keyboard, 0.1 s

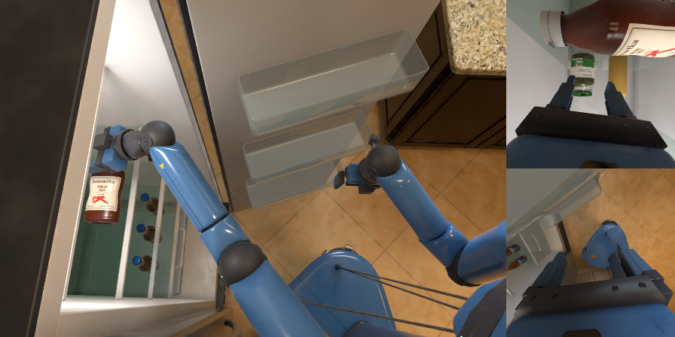R 287 1074 305, -4 100 4, 100 4 -3, 94. L -396 880 319, -87 49 0, -7 -14 -99, 56. Camera 2085, 0 95 31, 100 0 0

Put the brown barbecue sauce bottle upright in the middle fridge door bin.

L> d2 f1 w3 k2 e4 l1
